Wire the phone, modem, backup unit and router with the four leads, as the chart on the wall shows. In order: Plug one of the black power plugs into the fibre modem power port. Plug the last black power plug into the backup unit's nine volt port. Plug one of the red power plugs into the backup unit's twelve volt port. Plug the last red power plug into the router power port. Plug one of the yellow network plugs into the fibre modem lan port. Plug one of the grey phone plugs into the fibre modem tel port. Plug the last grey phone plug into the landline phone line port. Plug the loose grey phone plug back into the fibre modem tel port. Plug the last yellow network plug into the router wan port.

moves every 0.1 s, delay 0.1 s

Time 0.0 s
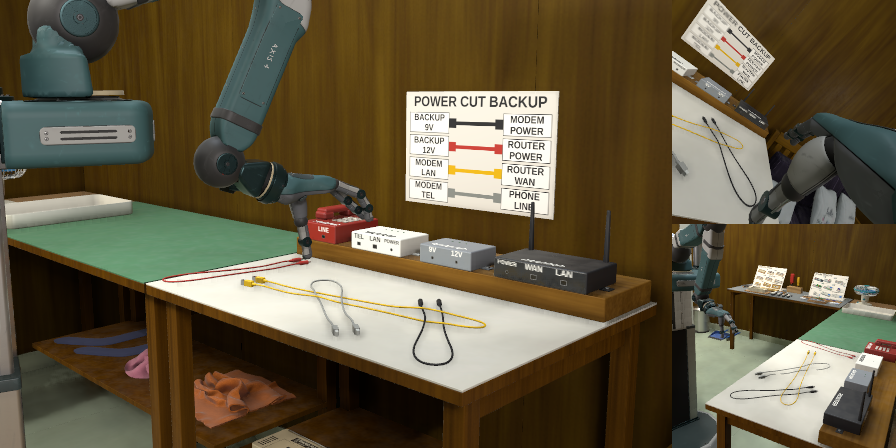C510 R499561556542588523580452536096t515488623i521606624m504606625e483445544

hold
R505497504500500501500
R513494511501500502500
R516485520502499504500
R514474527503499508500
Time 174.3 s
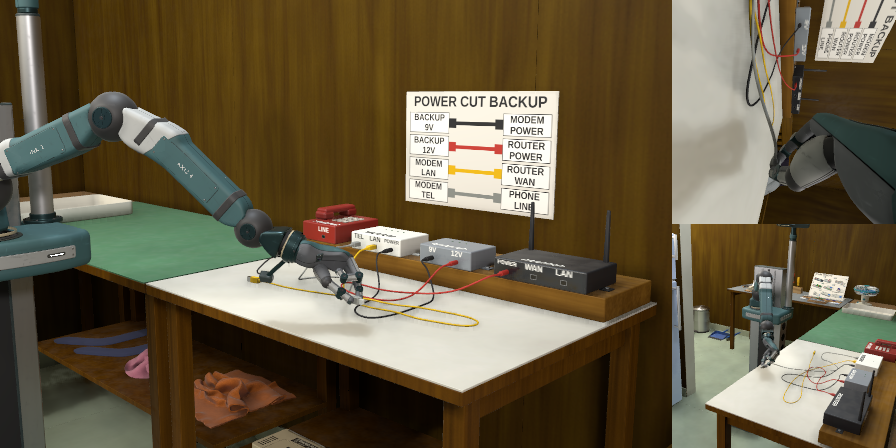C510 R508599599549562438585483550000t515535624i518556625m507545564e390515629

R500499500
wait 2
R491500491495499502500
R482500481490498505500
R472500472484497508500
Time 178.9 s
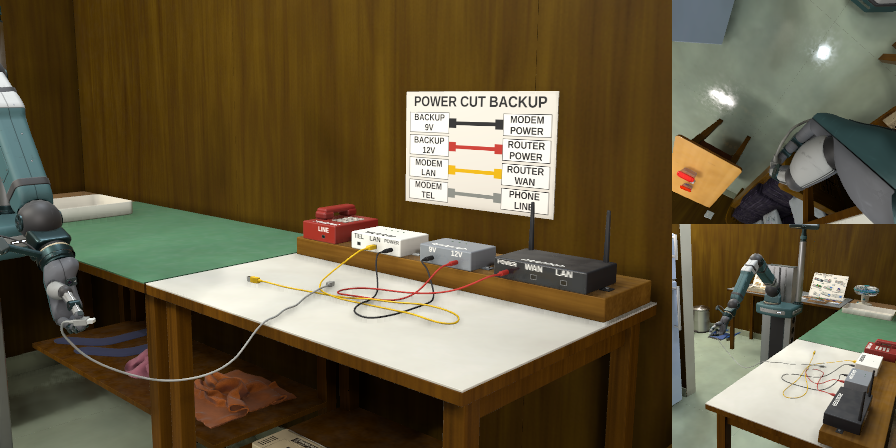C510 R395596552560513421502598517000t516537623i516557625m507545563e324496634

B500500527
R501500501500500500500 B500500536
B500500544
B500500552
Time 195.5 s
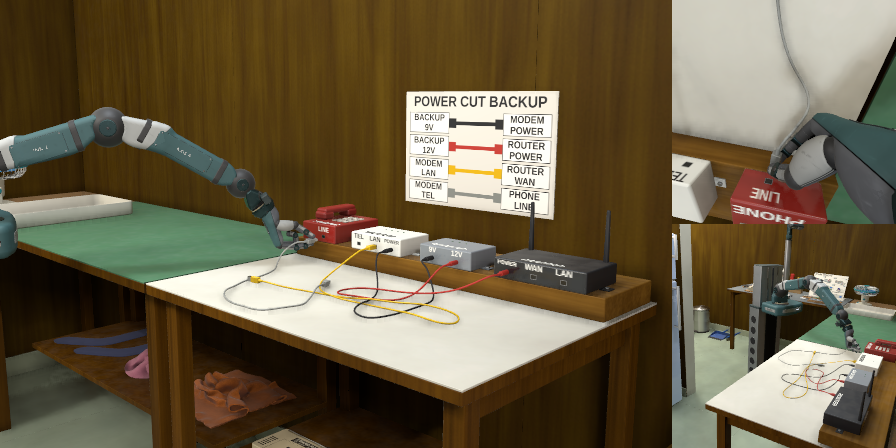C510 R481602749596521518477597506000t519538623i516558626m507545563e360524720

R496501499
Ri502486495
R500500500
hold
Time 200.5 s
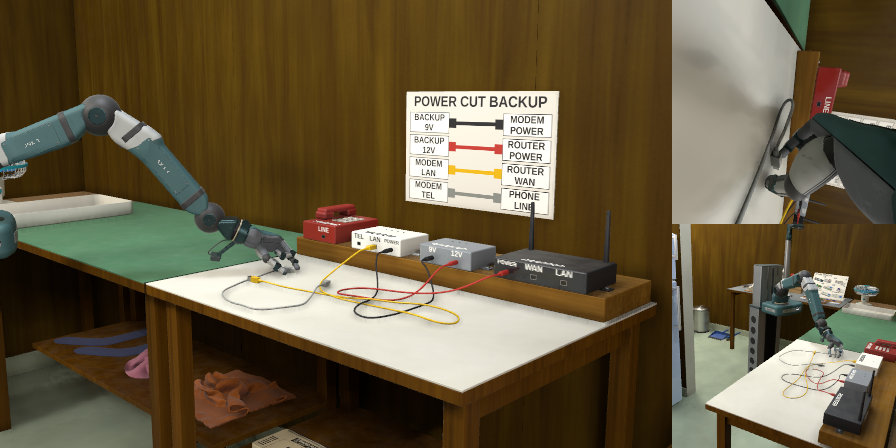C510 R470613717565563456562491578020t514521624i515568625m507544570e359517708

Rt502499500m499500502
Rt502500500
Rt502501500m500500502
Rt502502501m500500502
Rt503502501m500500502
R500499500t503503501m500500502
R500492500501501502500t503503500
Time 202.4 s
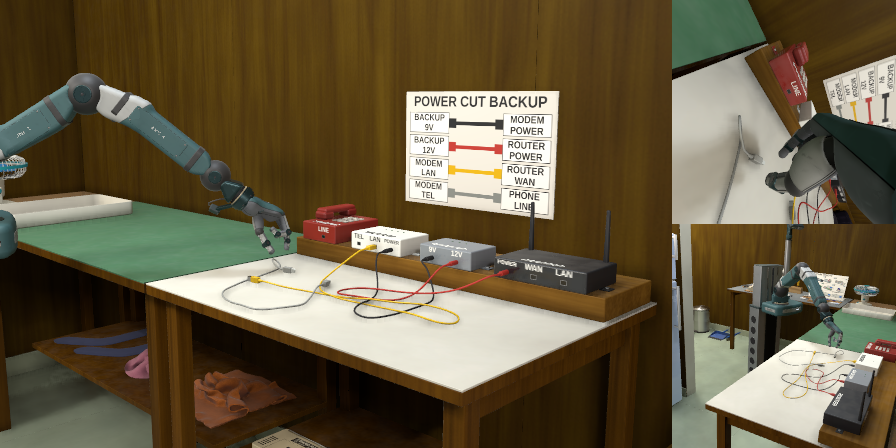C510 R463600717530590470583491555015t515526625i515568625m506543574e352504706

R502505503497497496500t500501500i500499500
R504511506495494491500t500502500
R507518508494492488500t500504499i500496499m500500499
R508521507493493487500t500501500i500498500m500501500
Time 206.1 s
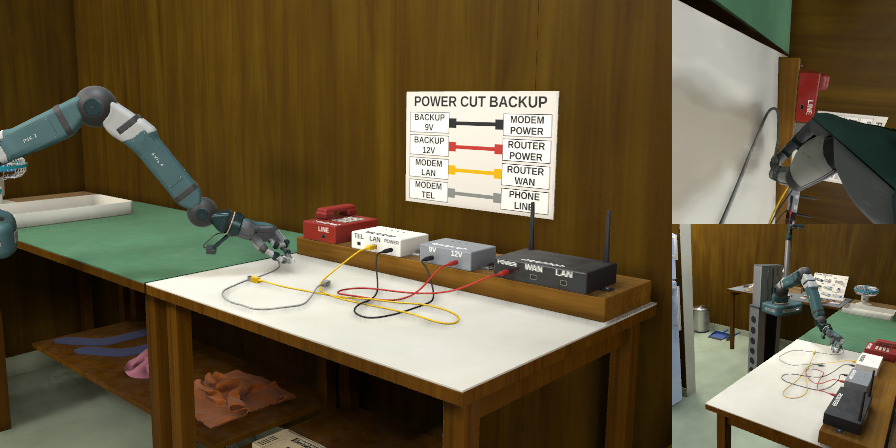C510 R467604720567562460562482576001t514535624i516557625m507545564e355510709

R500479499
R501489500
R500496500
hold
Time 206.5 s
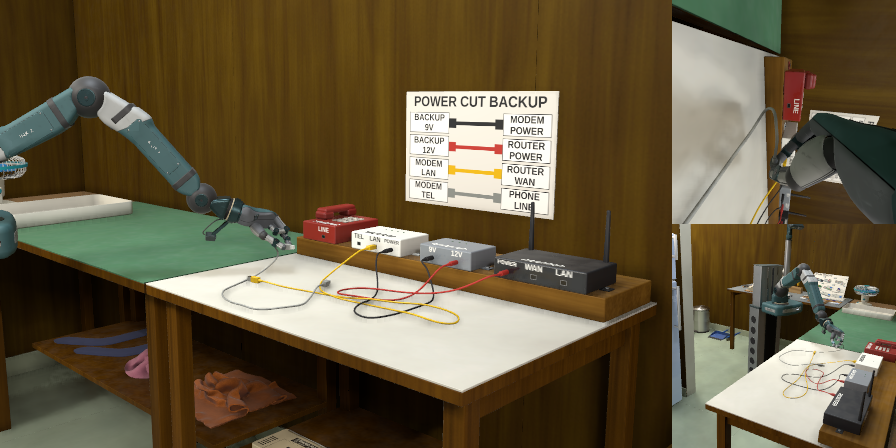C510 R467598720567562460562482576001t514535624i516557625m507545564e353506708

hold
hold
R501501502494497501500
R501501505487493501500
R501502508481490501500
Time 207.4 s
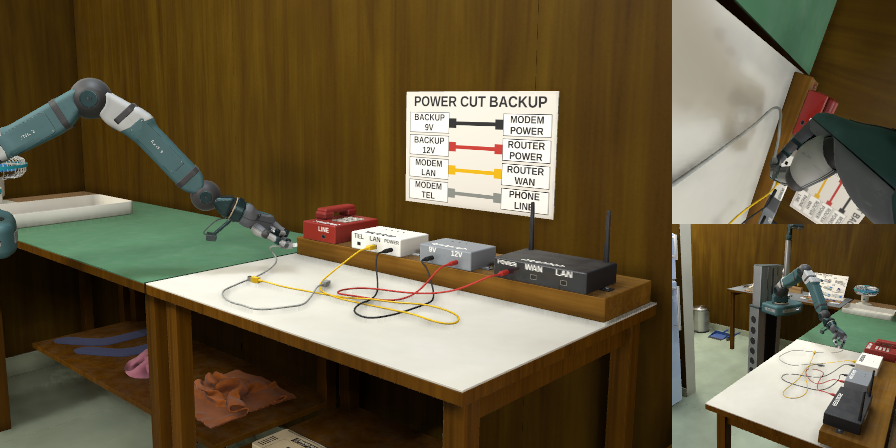C510 R468599725577544454542520589001t514535624i516557625m507545564e354508711

R500503511472482501500t500510497i501490497m500500499
R501503511473482500500t501511496i502489496
R502503510473482500500t501513495i502487495
R502503509473481500500t502514495i503486495
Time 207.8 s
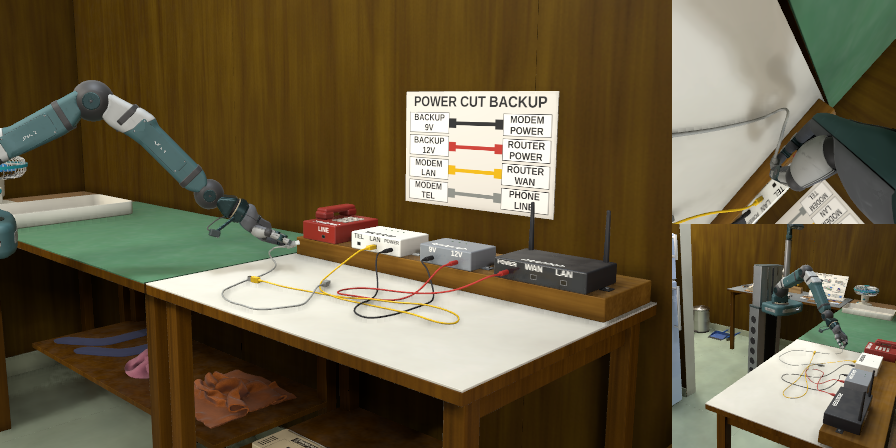C510 R469600729588527461519555582000t514536624i516556625m507545563e354509714

R502503509474481500500t502515495i503486495
R502503510474481501500
R502503510474480501500
R504502510475479500500
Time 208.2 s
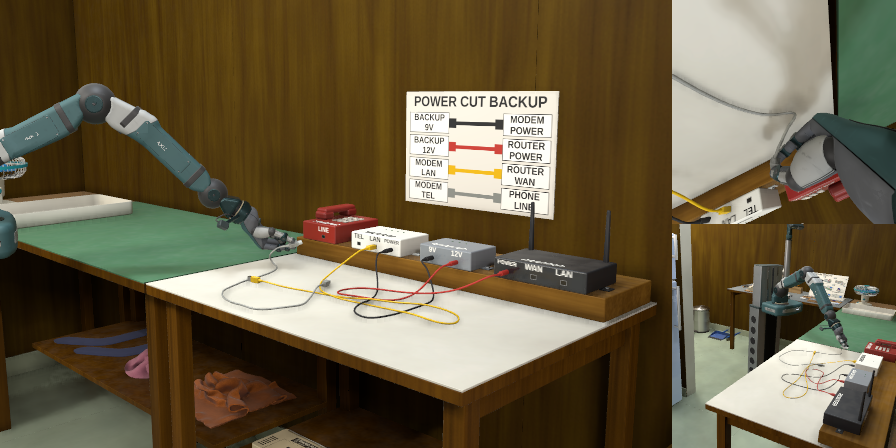C510 R470601734597516480499582558000t514536624i518557626m507545563e355511715

R506503511476480500500
R509503512479482500500
R510503512483484500500
R511503512488488500500t502512496i500487495
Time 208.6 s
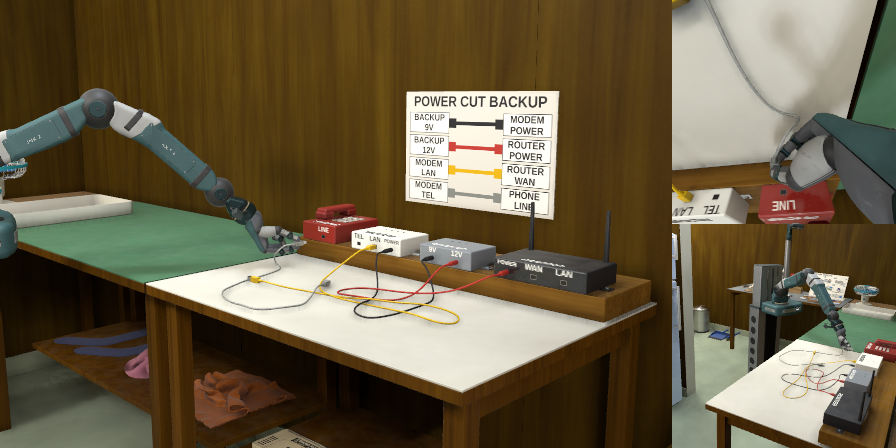C510 R474602740599513502487595528000t514536624i518557626m507545563e356515717

R511504511492492500500t501507498i499492497
R508503507496495500500t502505499i500494498
hold
Rt501506498
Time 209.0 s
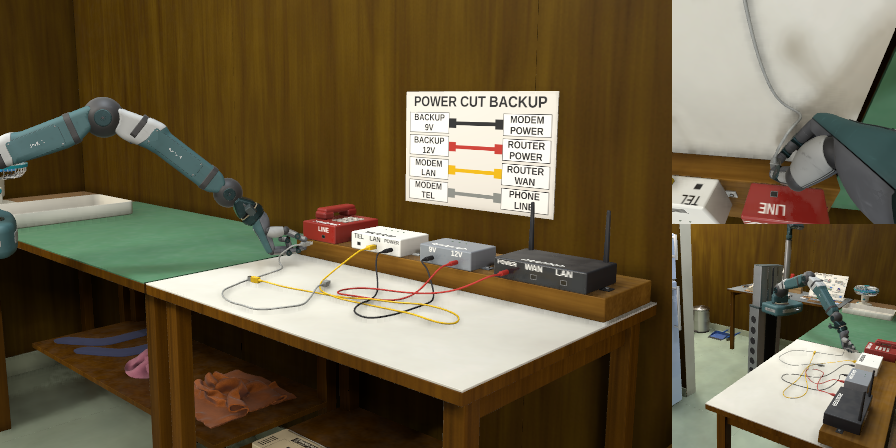C510 R477603743599513508485597520001t515535624i516557625m507545563e358519718

hold
R500500500500500500500
hold
R500499500
R503498501499499499500t501507498i501493497
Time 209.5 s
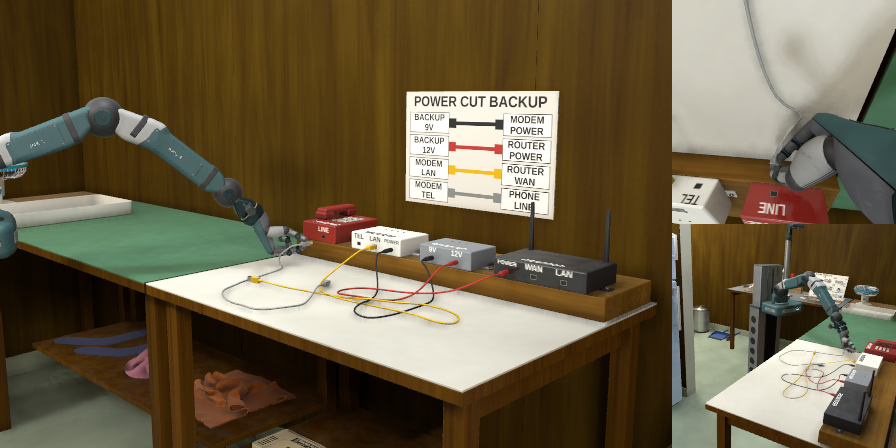C510 R477603743599513508485597520001t515535624i516557625m507545563e358518718

R506497503499498498500t500507498
R509497506498497497500
R511496507497496496500i501493498
R512495507497496496500
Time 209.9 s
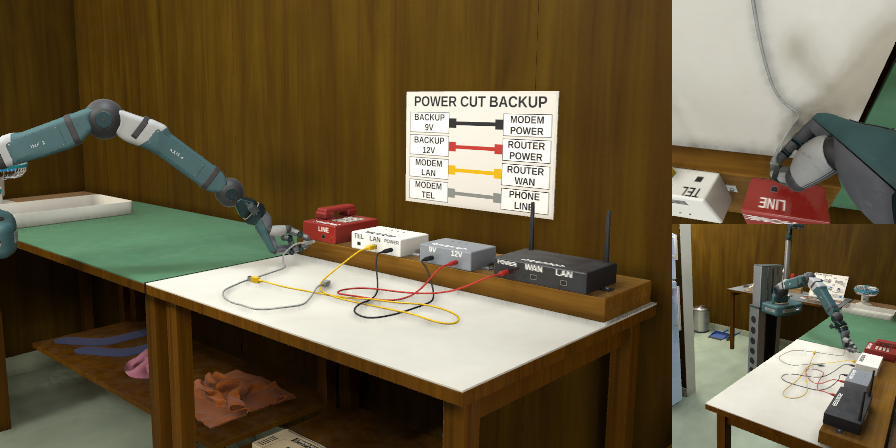C510 R480602745599510511488598517000t514535624i516557625m507545563e359521718

R510496507498497497500
R507498506
R505499504
R503500502
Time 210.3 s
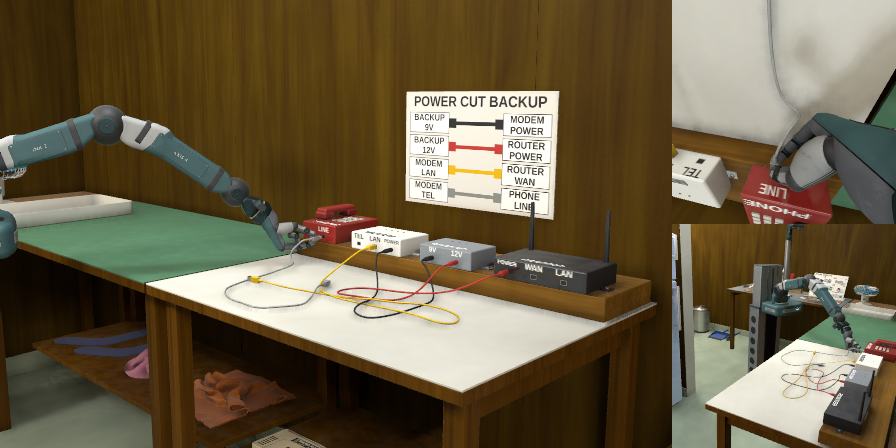C510 R484600748599507515491599514001t514535624i516557625m507545563e360524719

hold
hold
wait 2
R501500501
R502500502
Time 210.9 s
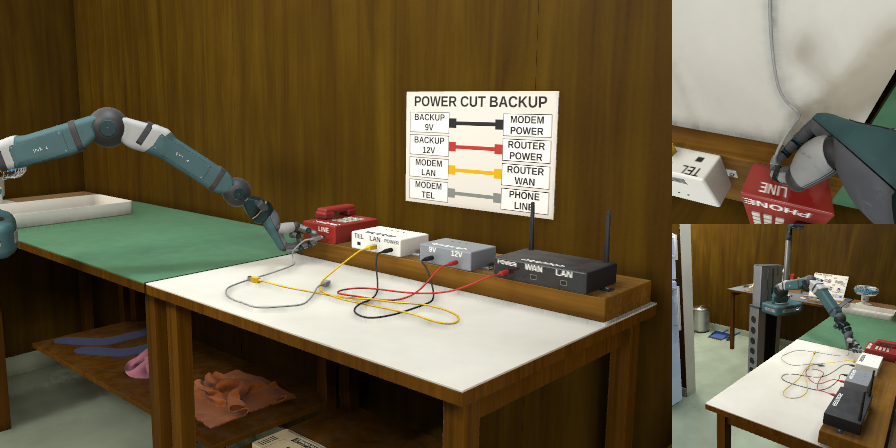C510 R484600748599507515491599514001t514535624i516557625m507545563e360525719

R503500503
R503500503
R502500503
R502500502500500500500
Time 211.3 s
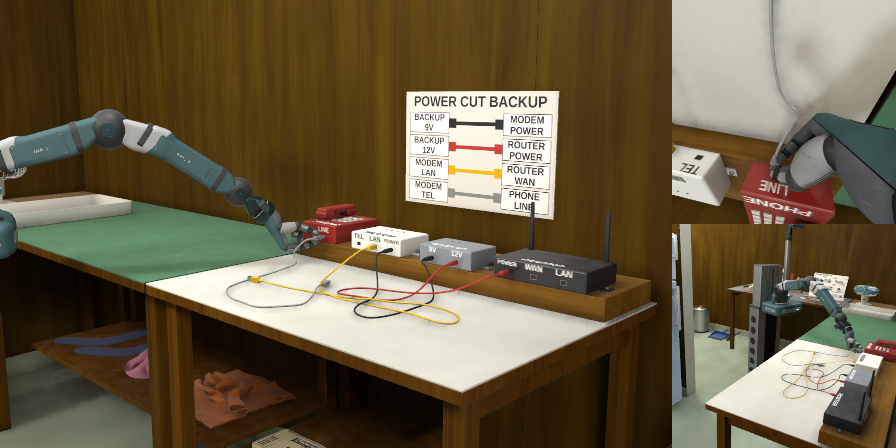C510 R485600749599507515491599514000t514535624i516557625m507545563e361526720

R503500503
Rt501509498i501491497
Rt501511497i502489496
Rt501512496i502487495
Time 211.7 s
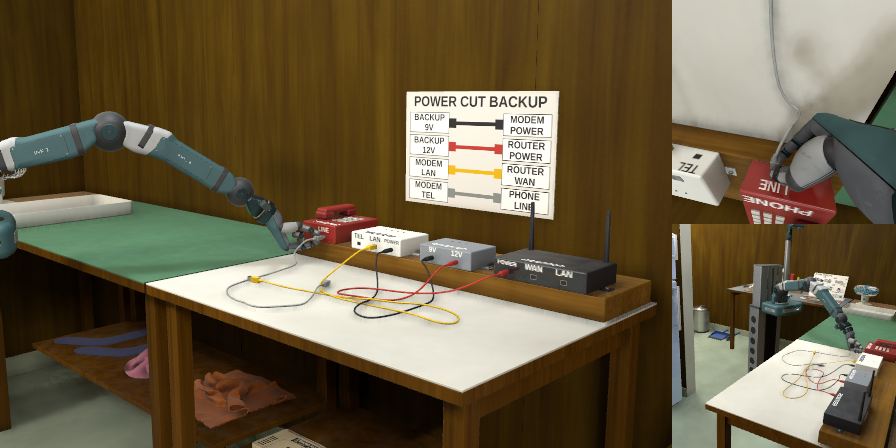C510 R486600750599507515490598514000t514536624i516557625m507545563e361527720

Rt501507498i501493498
hold
hold
Rt501508498i501490497
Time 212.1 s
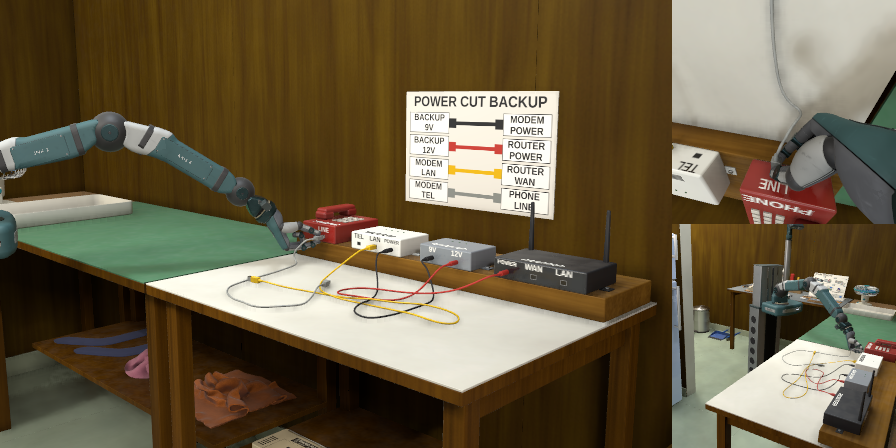C510 R486600750599507515490598515000t514536624i516557626m507545563e361527720

Rt501511497i501488496
Rt502517493i503482492
Rt503523490i505477489
Rt503526488i505474487
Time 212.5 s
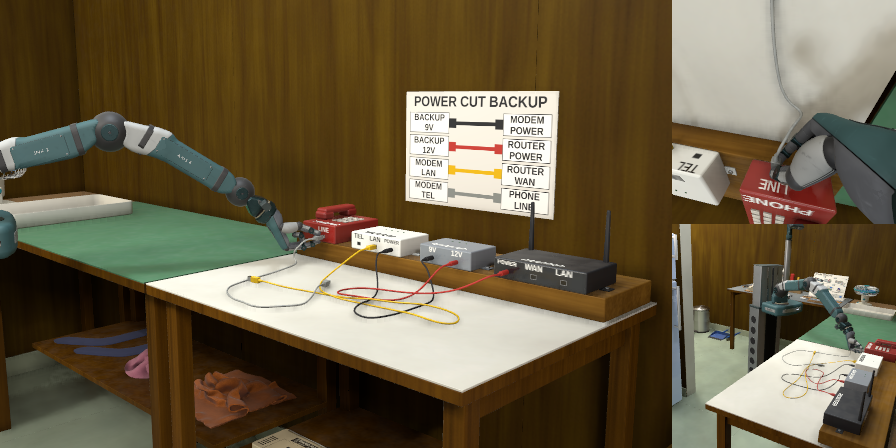C510 R486600750599507515490598515000t514536624i516556625m507545563e361527720

Rt503524490i504477489
Rt504526489i505475487
Rt504525489
Rt503518493i502482492m500500499
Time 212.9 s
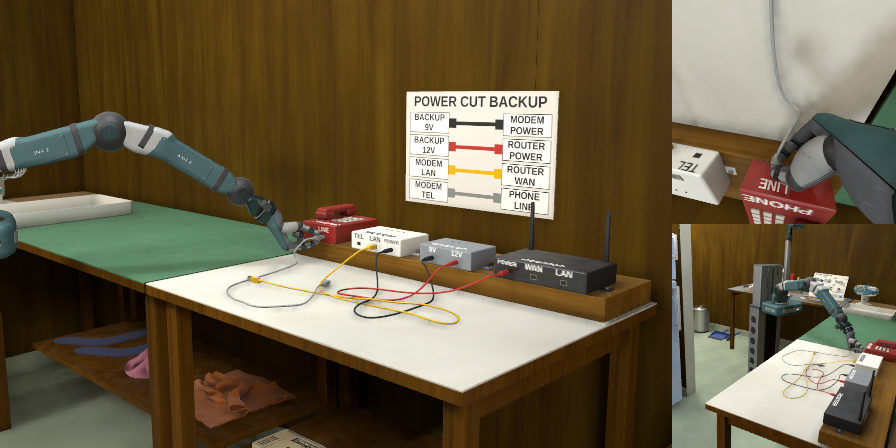C510 R486600750599507515490598515000t513537624i517556625m507545563e361527720

Rt503516494i502484493
Rt504520493i503481492
R500500501501501500500t504523490i504477489
R500500502503503501500t505526489i505475488
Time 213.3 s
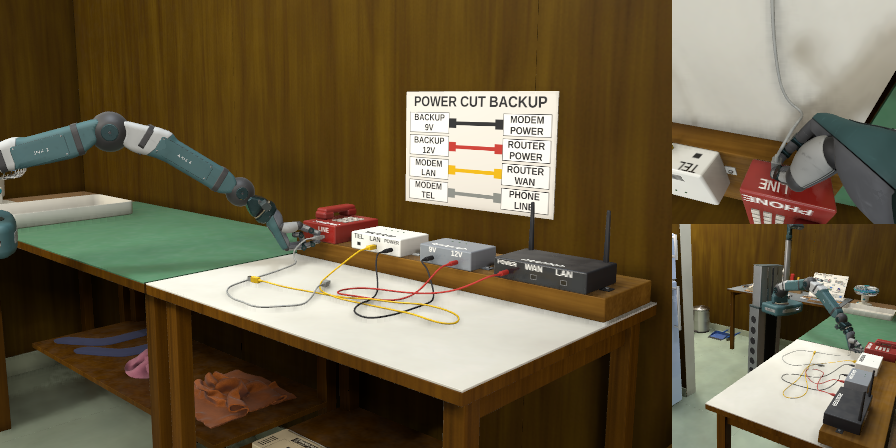C510 R486600750599507515490598515000t514536624i516556625m507545562e361527720

R499500502505504502500
R499500502506505503500t504519493i503480492
R499500502505505503500t504520492i503480491
R499500502504504502500t503514495i503486494
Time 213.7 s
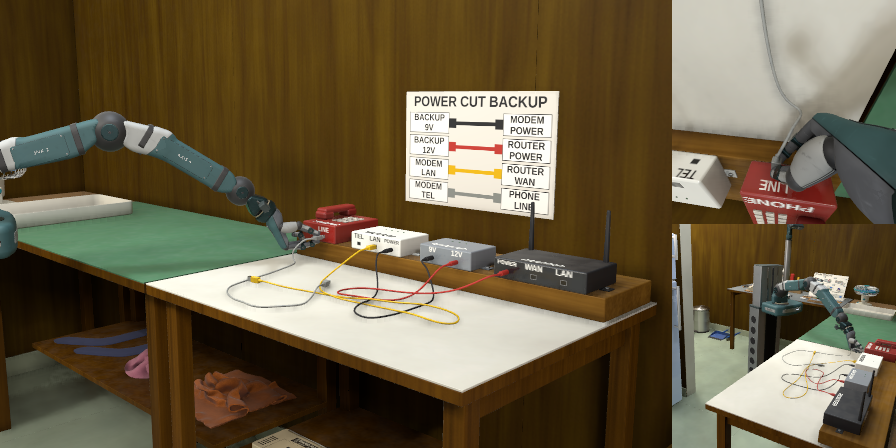C510 R486600750599510509489597522000t513536624i516556625m507545562e361527720

R500500501i503485494
R500500500501501500500t503511497i500489496
hold
hold
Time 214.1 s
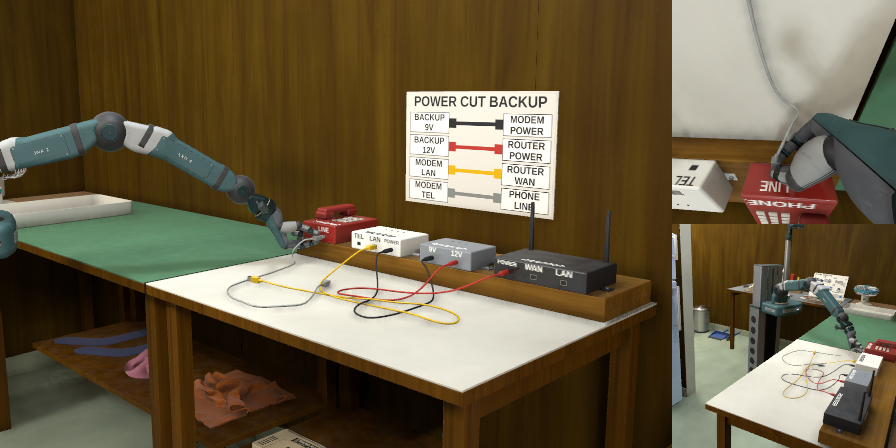C510 R485600750599510507488596526000t514536624i517556625m507545562e361527721

R500500501t503512496
R501500502
R502500502
R503500503t502513495i501486494m500500501
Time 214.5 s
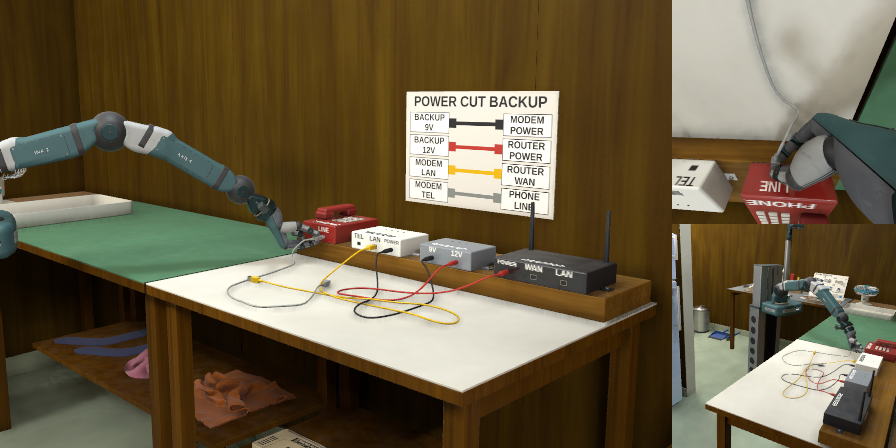C510 R485600751599510507488596526000t515536624i517557626m507545562e361528721

R504500503t502516494i502483492
Rt503519493i503480491
R500500500500500500500t503522491i504478490
Rt503523490i504476489
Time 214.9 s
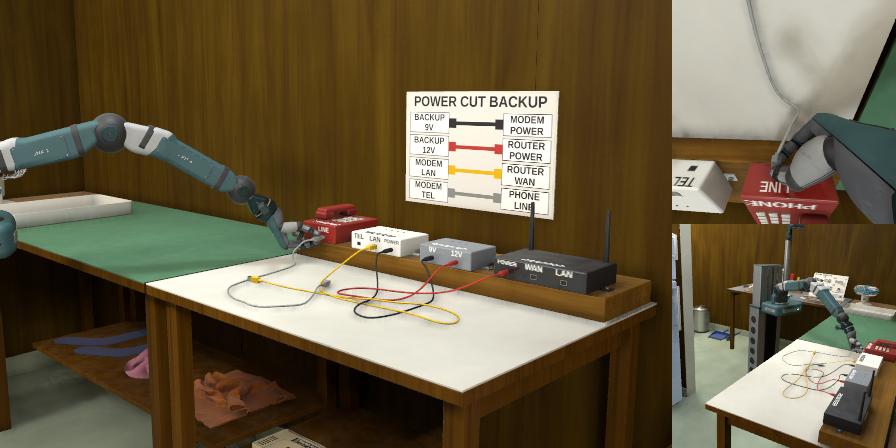C510 R486601751599511507488596526000t515536624i516556625m507545563e361528721

hold
Rt504523491
hold
hold
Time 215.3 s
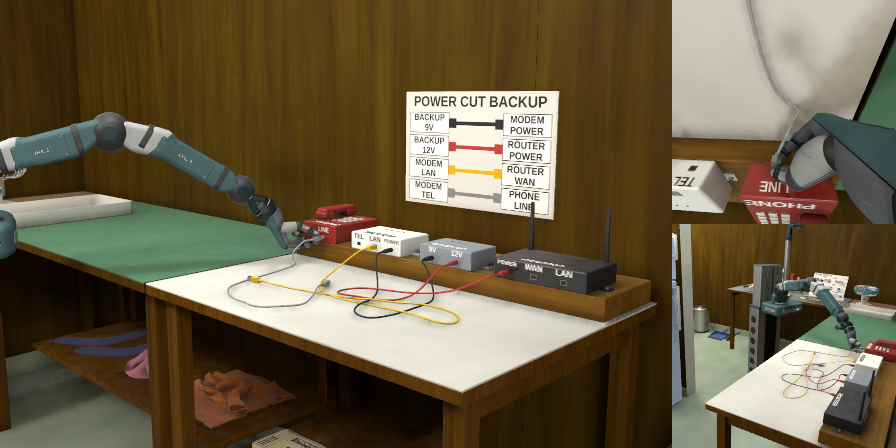C510 R486601751599511507488596526000t515537624i518556625m507545563e361528721

R501500500498498500500t504526489i504474487
R500500499496497500500
R500500498494495500500
R500499498493495500500
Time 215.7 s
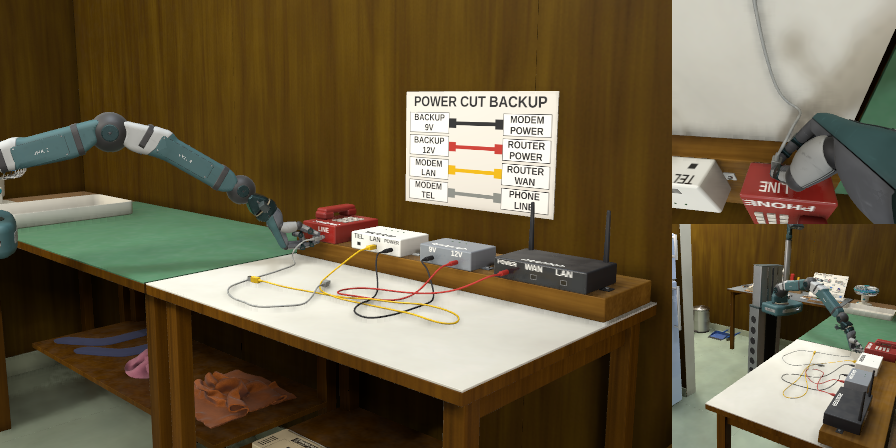C510 R486601750599511510487597520000t514537624i516556625m507545563e361528720

R500499498495496500500t504519493i504480492m500500499
R500500498496497500500t503512496i502488495
R500500499t502511497i502488496
hold
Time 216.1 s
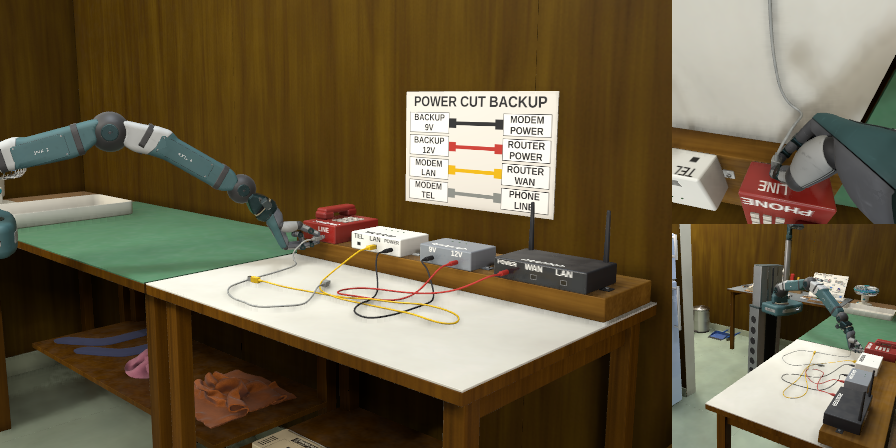C510 R485600750598512515486598514000t515536624i516556625m507545562e361527720

hold
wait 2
R501500500
R502500501
R502500502
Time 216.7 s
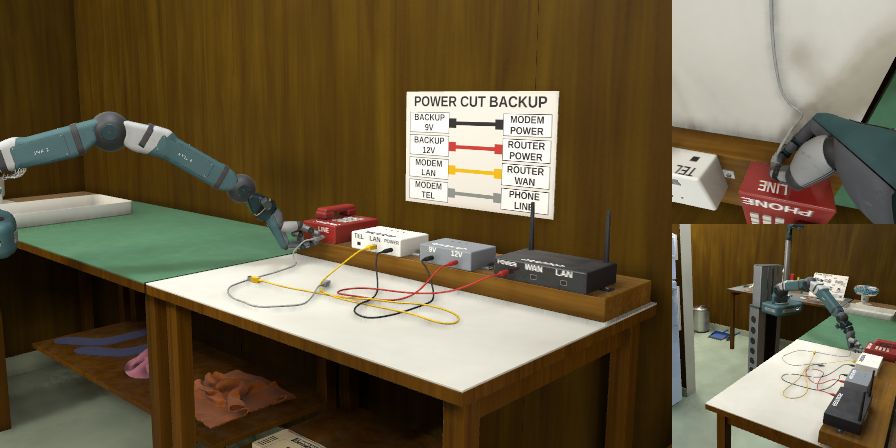C510 R486600750598512514486598514000t515536624i516556625m507545562e361528720

R502500502t501513495i502486494m500500501
R503500503t502516494i503484493
R504500503t502519493i504481492
R500500500t502521492i504479491
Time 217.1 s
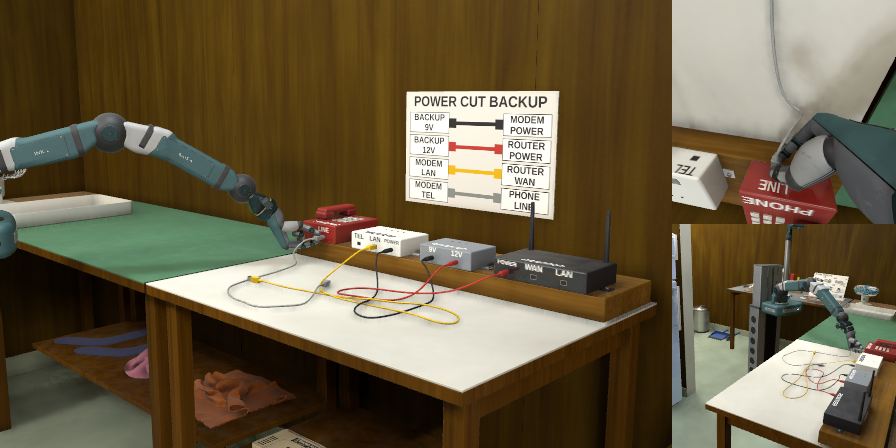C510 R486600750598512514486598514000t515536624i517556625m507545563e361529720

Rt502524490i501476488
Rt503524490
Ri502477489
Rt506524490
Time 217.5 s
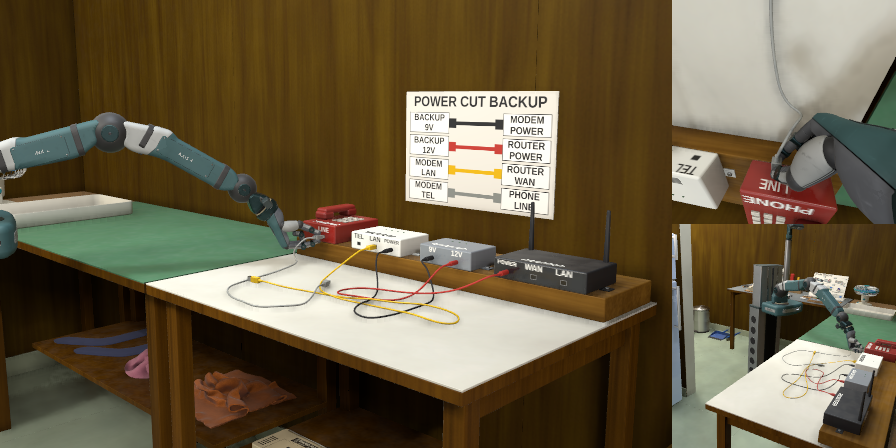C510 R486600750598511514486598514000t513536624i518555625m507545563e361528720

hold
Rt506525489
R500501502502502500500i504476488
R500502503506504498500t506524490i504477489
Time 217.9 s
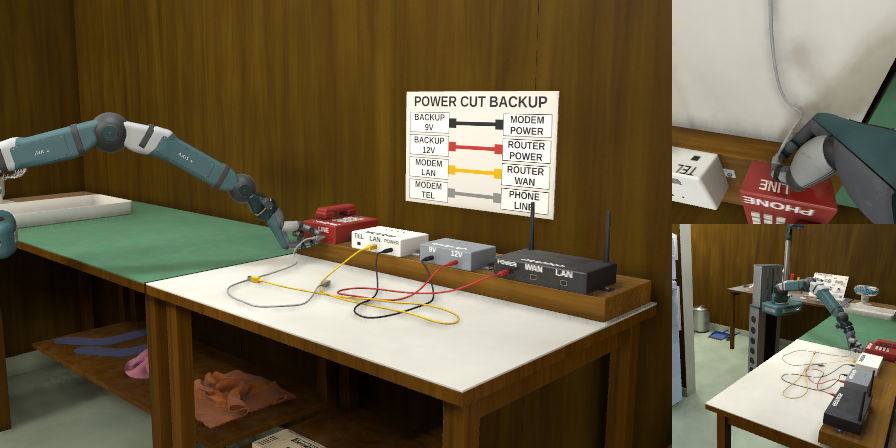C510 R486600750598511514486598514000t513536624i517556625m507545563e361528720

R500502504506505498500t506523490
R501501504504503500500t506523491i504478490
R501500503503502502500t506522491
R501500503502502502500i504479490
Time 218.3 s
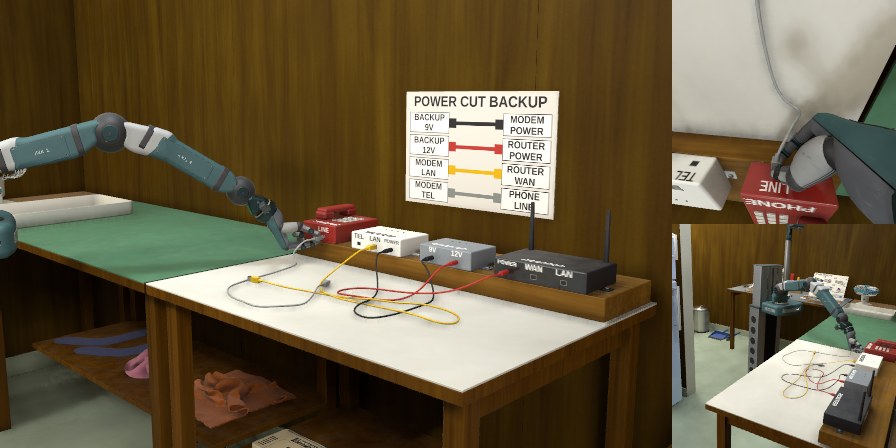C510 R486601750599510510488597522000t513536624i516556625m507545563e361528721

R502500504
R502500504501501501500
R502500503500500500500
R503501503499499499500
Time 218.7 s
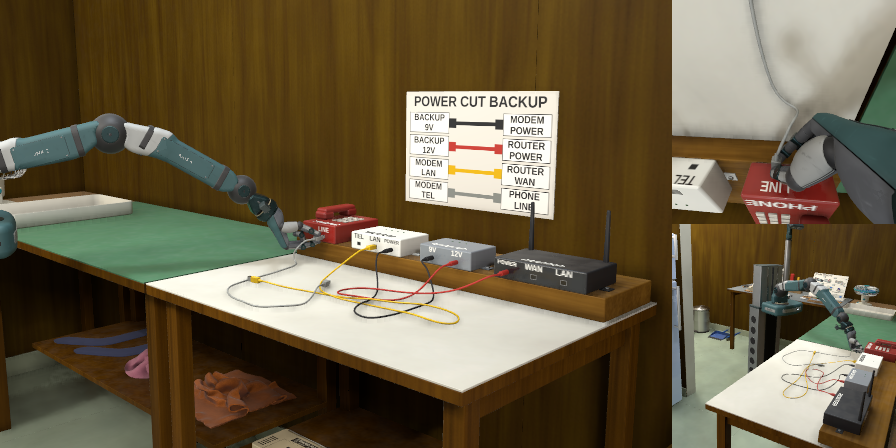C510 R486601750599511508487596524000t514536624i517556625m507545563e361529721

R503501503498498499500
R503501503498498499500
hold
hold
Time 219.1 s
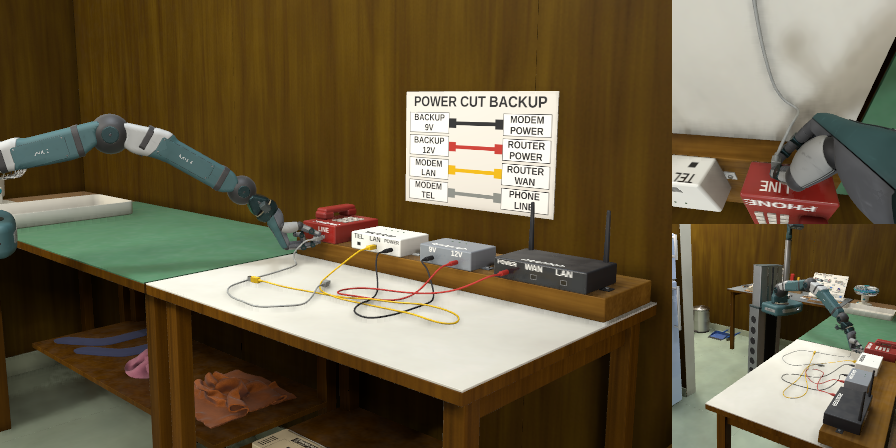C510 R486601751599510510488597522000t514536624i517556625m507545563e361529721

hold
R502500503
R502500502
R502499502
R502499503
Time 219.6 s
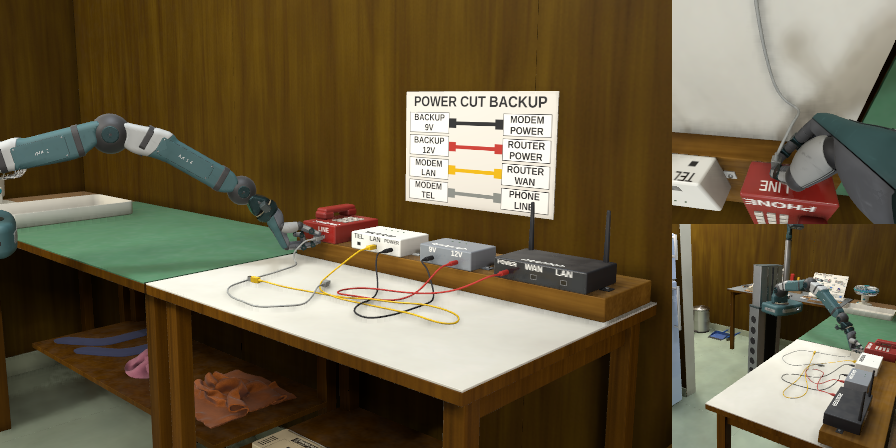C510 R486601750599510510488597522000t514536624i517556625m507545563e361529721

R503499504
hold
R504500504
R504500504
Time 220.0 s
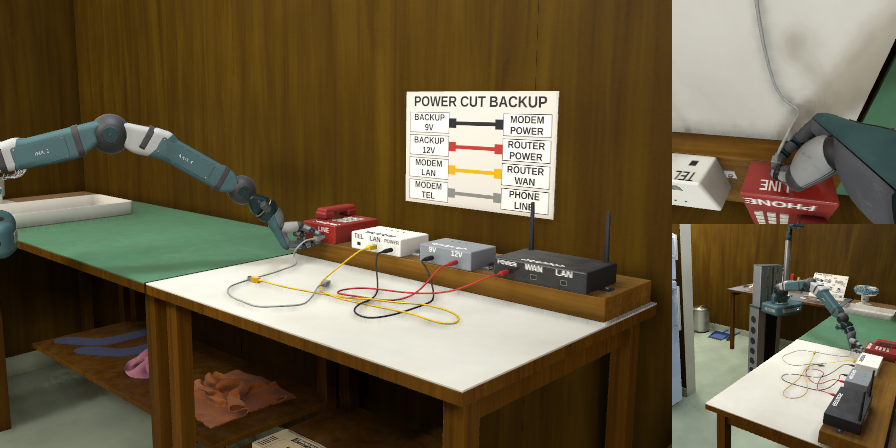C510 R486600751599510510488597522000t514537624i517556625m507545563e361529721

hold
hold
hold
R504499504t506525489i503476488
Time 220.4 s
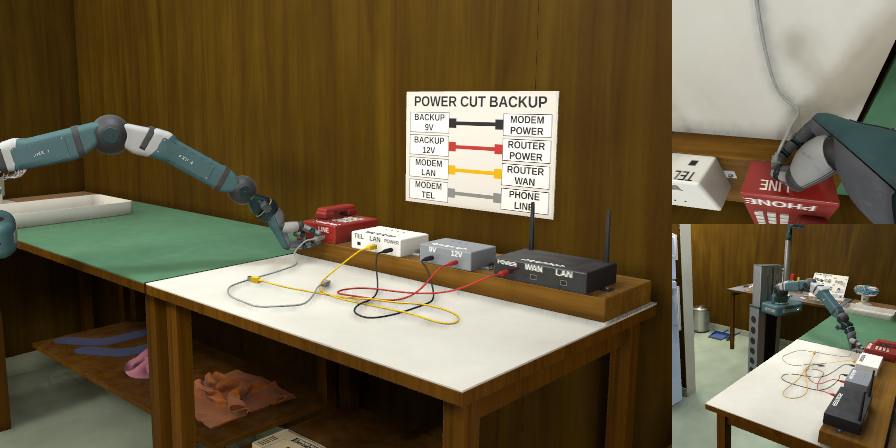C510 R487601751599510510488597522000t514536624i517556625m507545563e361529721

R505499505i504475488
R505499506t507526489i504475487
R505499506t506526489
R506499507
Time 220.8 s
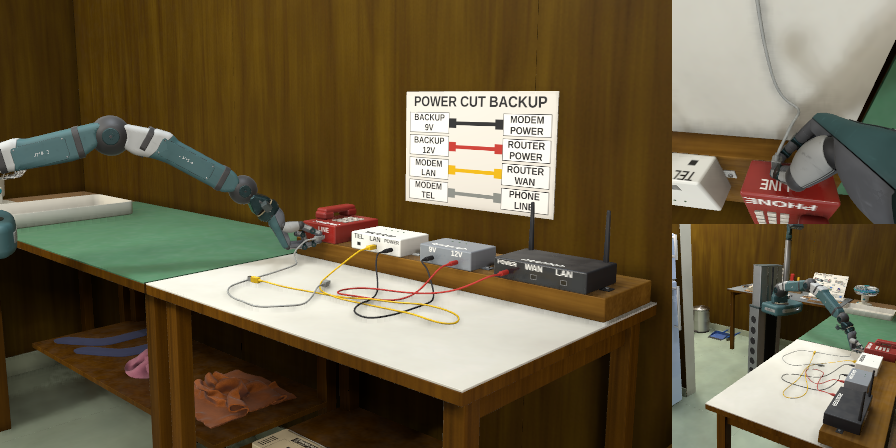C510 R487601751599510510488597522000t514536624i516555625m507545563e361530721

R507499508500499499500t504526488i505475487
R507499508
R507499507
hold
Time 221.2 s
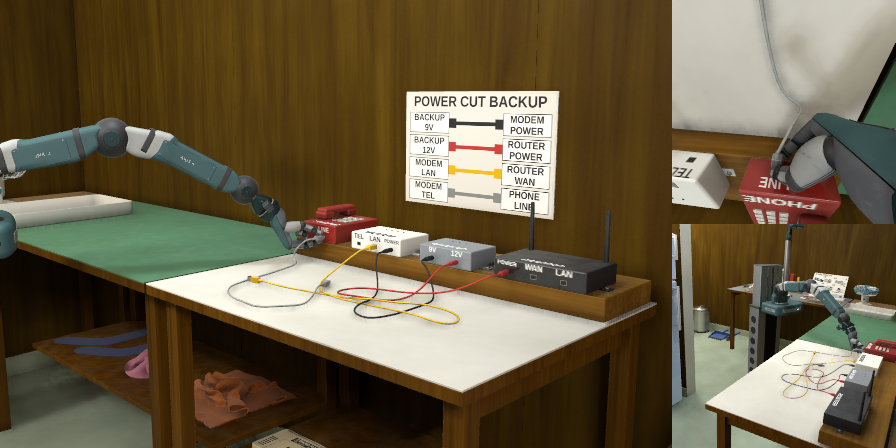C510 R488600752599510511488597521000t515536623i517555625m507545563e362531721

hold
hold
R502500503
R500501501t502520492i503480491
R500501500t501507498i501493498
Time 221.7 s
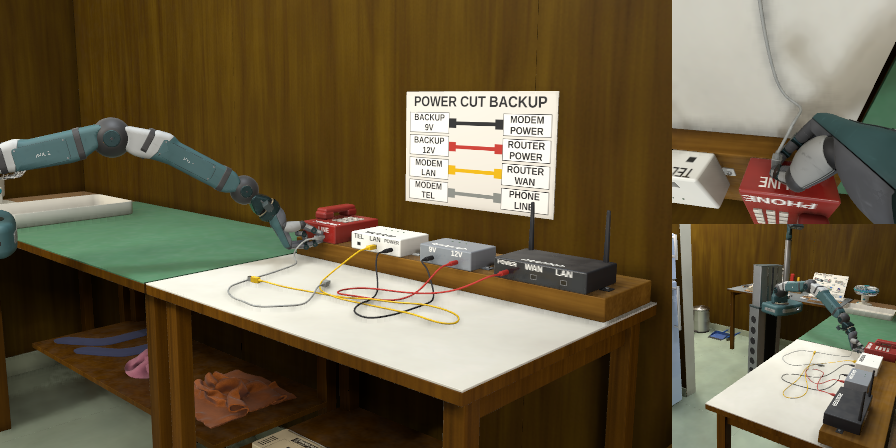C510 R488600752599509511489597521000t515536623i517555625m507545563e362531721

Rt500499500i499501500
Rt500497500i499503500
Rt500496500i499505500
Rt501495500i499507500m500499505
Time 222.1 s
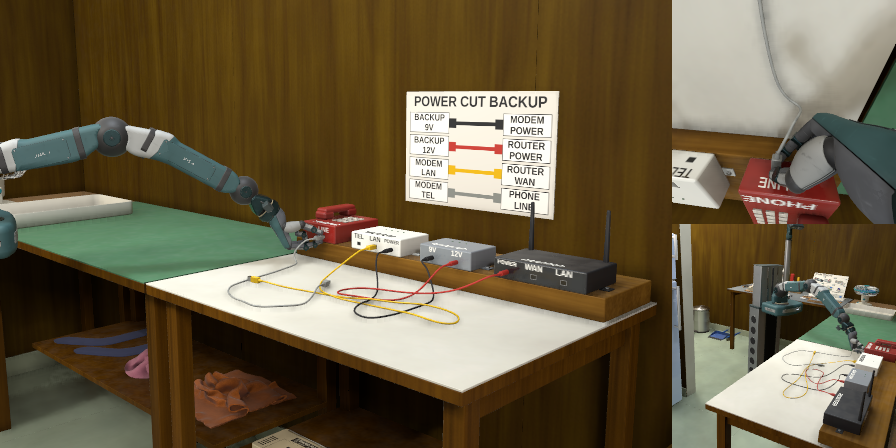C510 R488601752599509511489597521004t515533624i517558625m507545563e362531721

Rt501494500i498508500m500499504
Rt501497500i498508500m499499508
Rt500499501i498506501
Ri500500501m500501504
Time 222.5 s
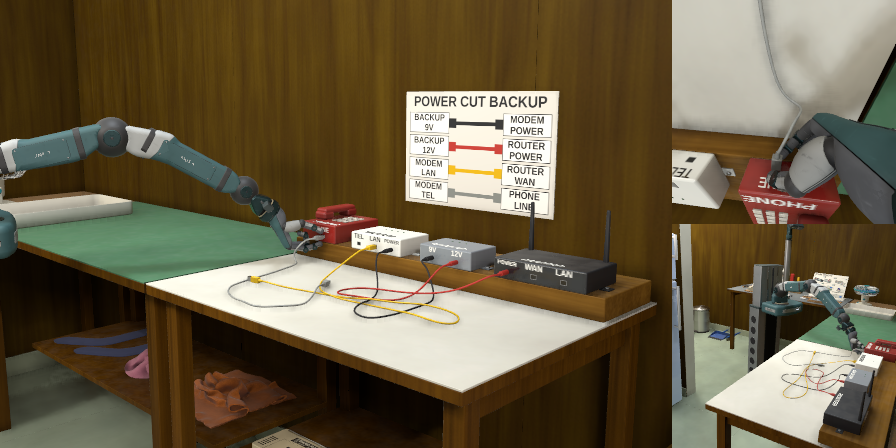C510 R488601752599509511488597521012t515528624i515566625m506543571e362531721

Rm500500502
Ri500498500m500500502
Rm500500502
Rm500500502
Ri500499500
hold
R498500499
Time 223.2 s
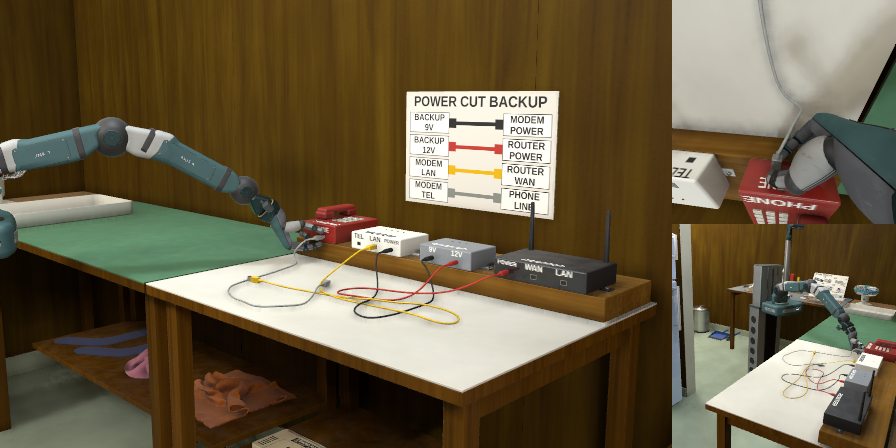C510 R488601752599509511488597521011t515528625i515565626m506543574e362531721

R496500497500501500500
R495499496
R495499495
R495500496
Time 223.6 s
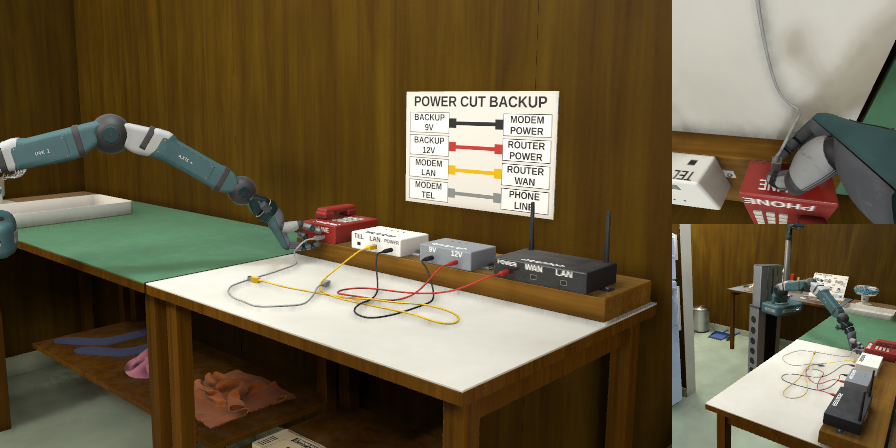C510 R486600751599509510489597522011t515528625i515565626m506543574e361528721

R496500497
hold
hold
hold
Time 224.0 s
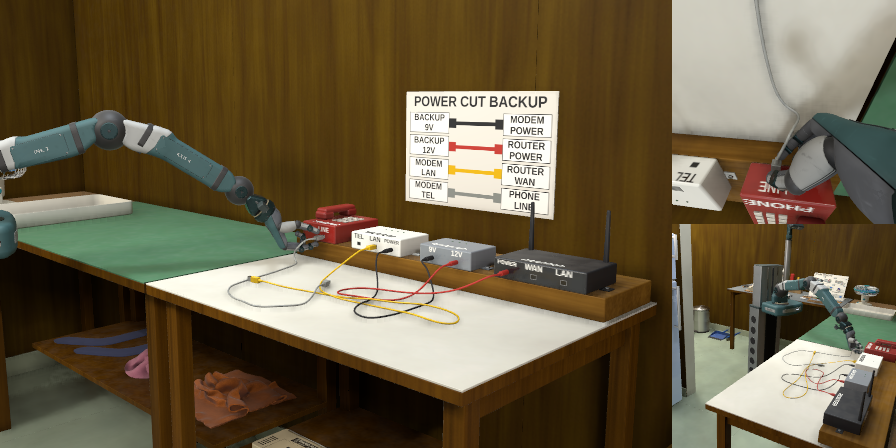C510 R485601750599509510489597522011t515528625i515565626m506543574e361526720

Rt500506500i500494500
hold
Rt500506500i501494500
Rt500505500i501493500
Rt500505500i501494500
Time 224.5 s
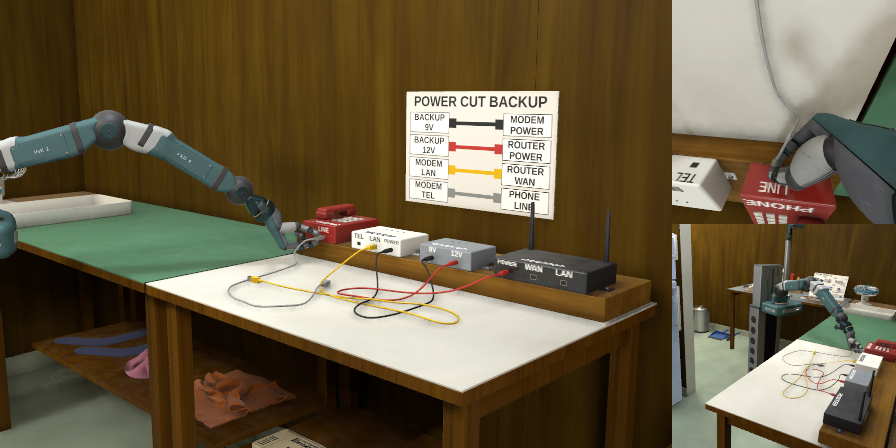C510 R485601750599509510489597522002t515534625i516558626m506543574e361527720

Rt500503499i500496499
Rt500508497i501492497m500500498
Rt501512495i502488495m500500497
Rt501513495m500500497
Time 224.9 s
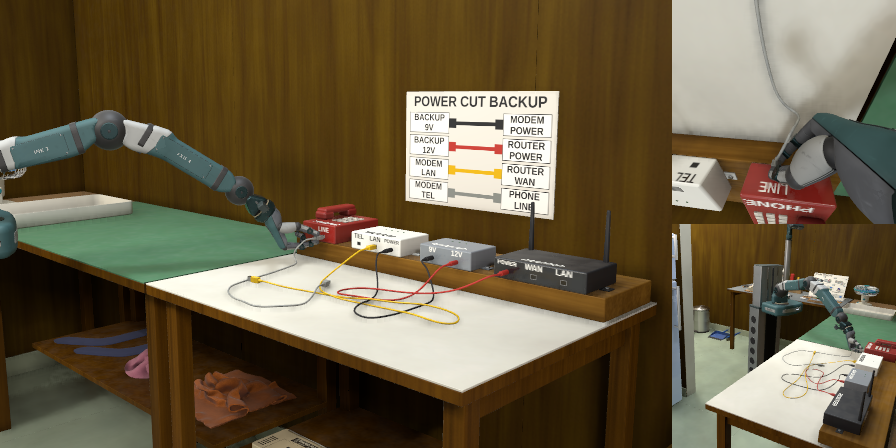C510 R485601750599509510489597522000t515535624i516557626m506543573e361527720

Rt501514496i502487495m500500497
Rm500500497
Rm500500497
Rt502513496m500500497
